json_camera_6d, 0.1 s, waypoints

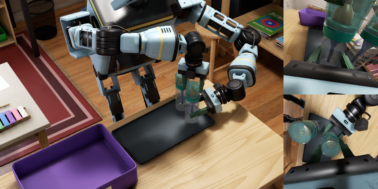R 203 -27 1723, 5 76 65, 93 21 -32, 56. L 198 64 1796, -92 39 0, -26 -61 75, 57. Base. Camera 1277, -6 -76 -64
{"right": {"position": [0.203, -0.027, 1.723], "rotation": [0.375, -0.617, 0.692, 0.926, 0.207, -0.317], "gripper": 0.056}, "left": {"position": [0.198, 0.064, 1.796], "rotation": [-0.297, -0.686, -0.665, -0.259, -0.612, 0.747], "gripper": 0.057}, "base": [0.000, 0.000, 0.000]}

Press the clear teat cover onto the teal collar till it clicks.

{"right": {"position": [0.203, -0.026, 1.724], "rotation": [0.375, -0.619, 0.689, 0.924, 0.196, -0.327], "gripper": 0.066}, "left": {"position": [0.199, 0.063, 1.796], "rotation": [-0.308, -0.682, -0.664, -0.261, -0.610, 0.748], "gripper": 0.044}, "base": [0.000, 0.001, 0.000]}
